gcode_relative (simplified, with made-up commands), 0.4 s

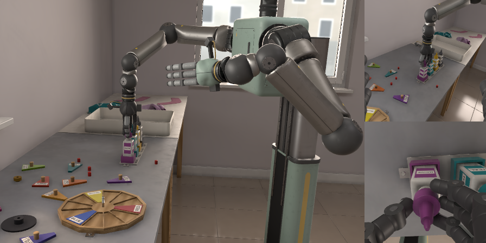R 540 -297 139, 0 0 -100, -22 -98 0, 27, tips 0 -22 145, 23 15 145, 0 23 147, -23 13 145. L 378 225 463, 33 -93 -16, -94 -34 4, 126, tips 0 76 145, 23 -74 147, 0 -74 147, -23 -74 147. Base. Camera 630 1355 585, -19 -95 -23, -98 19 4

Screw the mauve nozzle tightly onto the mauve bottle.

T1 G91 G1 X0.7 Y0.1 Z-0.3 A0.0 B-0.5 C-47.7 S11.7
T1 M100 (thumb) 0.0 6.2 -2.9
T1 M100 (index) 0.0 -2.2 -1.0
T1 M100 (middle) 0.0 -4.4 -2.1
T1 M100 (ring) 0.0 -2.2 -0.9
